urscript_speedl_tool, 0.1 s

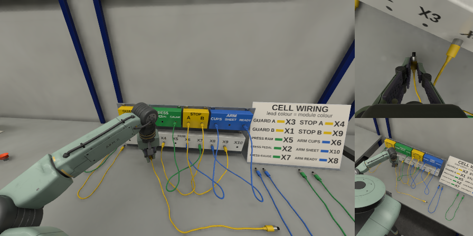R -126 419 415, -6 98 19, 96 0 29, 14. Base. Camera 482, 0 46 89, 100 0 0

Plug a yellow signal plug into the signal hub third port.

speedl(in_tool([0.054, -0.007, -0.042, -0.09, 0.04, 0.57]), a=5)
rq_move(255)
set_base([0.000, 0.000, 0.00])
